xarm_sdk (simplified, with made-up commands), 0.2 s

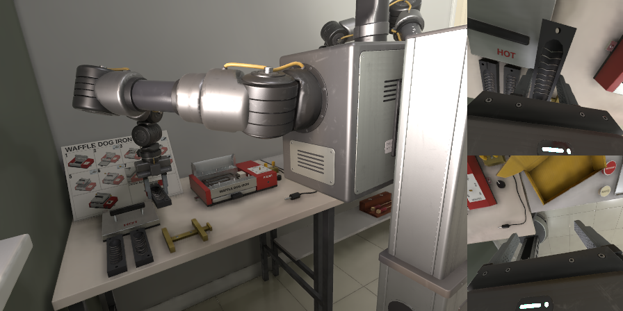R 450 -337 312, 0 0 -100, 0 -100 0, 110. L 551 388 107, 0 1 -100, -2 -100 -1, 45. Base. Camera -311 540 452, 85 -45 -27, -49 -87 -9
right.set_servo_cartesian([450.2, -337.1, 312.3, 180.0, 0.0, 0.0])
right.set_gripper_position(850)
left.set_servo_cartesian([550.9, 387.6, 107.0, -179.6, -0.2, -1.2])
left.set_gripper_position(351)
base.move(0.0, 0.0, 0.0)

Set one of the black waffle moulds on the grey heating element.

right.set_servo_cartesian([450.0, -337.3, 312.3, 180.0, 0.0, 0.0])
left.set_servo_cartesian([568.0, 334.6, 110.8, -179.8, -0.1, -1.8])
left.set_gripper_position(274)
